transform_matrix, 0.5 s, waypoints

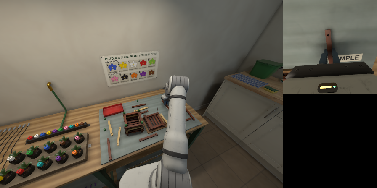R 654 -280 28, 0 0 -100, 14 -99 0, 15. Camera 8 131 726, 77 -17 -62, -22 -98 0
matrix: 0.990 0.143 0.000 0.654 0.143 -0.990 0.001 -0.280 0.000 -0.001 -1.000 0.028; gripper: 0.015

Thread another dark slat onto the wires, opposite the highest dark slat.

matrix: 0.990 0.143 0.001 0.610 0.143 -0.990 0.001 -0.248 0.001 -0.001 -1.000 0.084; gripper: 0.000
